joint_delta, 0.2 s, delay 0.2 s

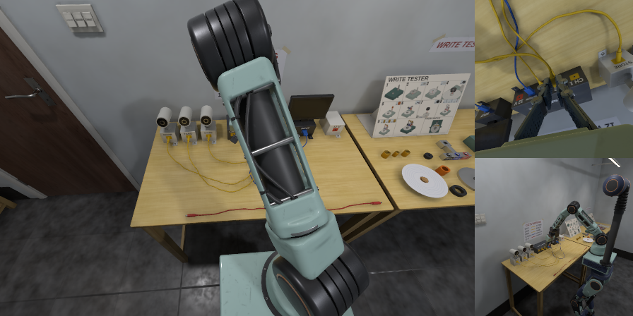R joints -30 42 -25 108 35 11 -8, 616 57 115, 42 -8 -90, 18 98 0, 11. Torso joints 409. Base. Camera -5 129 739, 62 -4 -79, -7 -100 0

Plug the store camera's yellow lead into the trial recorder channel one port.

R577571617430482456428489 B500500500
